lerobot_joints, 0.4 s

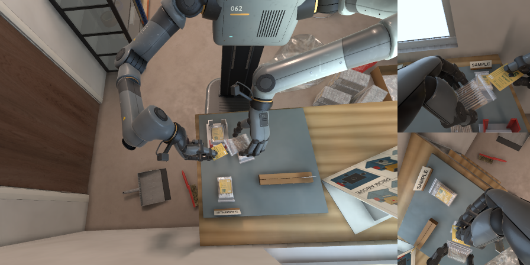R joints 35 55 -20 92 -88 85 -66, 558 -123 161, 3 95 -30, 14 -30 -94, 0, tips 17 40 123, 24 52 124, 6 51 124, -13 42 57. L joints 114 50 -101 117 -120 62 -41, 510 -33 140, 21 -43 -88, -91 -42 -1, 48, tips 17 -15 124, 27 -79 125, 6 -79 125, -15 -78 121. Torso joints 561. Base. Camera 713 -107 786, -34 -9 -94, -8 99 -7
{"right_j1.pos": 35.4, "right_j2.pos": 54.6, "right_j3.pos": -19.7, "right_j4.pos": 92.1, "right_j5.pos": -87.6, "right_j6.pos": 85.3, "right_j7.pos": -65.7, "right_grip.pos": 0, "right_thumb_x.pos": 16.8, "right_thumb_y.pos": 39.7, "right_thumb_z.pos": 123.0, "right_index_x.pos": 23.9, "right_index_y.pos": 51.8, "right_index_z.pos": 124.4, "right_middle_x.pos": 5.6, "right_middle_y.pos": 51.0, "right_middle_z.pos": 123.9, "right_ring_x.pos": -13.5, "right_ring_y.pos": 42.1, "right_ring_z.pos": 57.1, "left_j1.pos": 113.7, "left_j2.pos": 50.2, "left_j3.pos": -101.4, "left_j4.pos": 117.1, "left_j5.pos": -120.1, "left_j6.pos": 61.8, "left_j7.pos": -41.2, "left_grip.pos": 50, "left_thumb_x.pos": 16.7, "left_thumb_y.pos": -14.7, "left_thumb_z.pos": 123.7, "left_index_x.pos": 26.5, "left_index_y.pos": -79.4, "left_index_z.pos": 124.8, "left_middle_x.pos": 5.6, "left_middle_y.pos": -78.6, "left_middle_z.pos": 124.7, "left_ring_x.pos": -15.4, "left_ring_y.pos": -78.2, "left_ring_z.pos": 120.9, "t1.pos": 560.6, "forward.pos": 0.0, "left.pos": 0.0, "turn_left.pos": 0.0}

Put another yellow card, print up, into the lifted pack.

{"right_j1.pos": 36.8, "right_j2.pos": 53.8, "right_j3.pos": -20.6, "right_j4.pos": 90.8, "right_j5.pos": -87.4, "right_j6.pos": 86.2, "right_j7.pos": -66.6, "right_grip.pos": 0, "right_thumb_x.pos": 19.0, "right_thumb_y.pos": 56.2, "right_thumb_z.pos": 116.6, "right_index_x.pos": 22.9, "right_index_y.pos": 43.3, "right_index_z.pos": 120.8, "right_middle_x.pos": 5.6, "right_middle_y.pos": 43.9, "right_middle_z.pos": 120.5, "right_ring_x.pos": -13.2, "right_ring_y.pos": 41.3, "right_ring_z.pos": 57.5, "left_j1.pos": 113.6, "left_j2.pos": 50.2, "left_j3.pos": -101.4, "left_j4.pos": 117.1, "left_j5.pos": -120.1, "left_j6.pos": 61.7, "left_j7.pos": -41.2, "left_grip.pos": 34, "left_thumb_x.pos": 17.6, "left_thumb_y.pos": -33.7, "left_thumb_z.pos": 120.7, "left_index_x.pos": 25.6, "left_index_y.pos": -69.1, "left_index_z.pos": 123.6, "left_middle_x.pos": 5.6, "left_middle_y.pos": -70.4, "left_middle_z.pos": 122.8, "left_ring_x.pos": -15.5, "left_ring_y.pos": -76.4, "left_ring_z.pos": 120.8, "t1.pos": 560.6, "forward.pos": 0.0, "left.pos": 0.0, "turn_left.pos": 0.0}
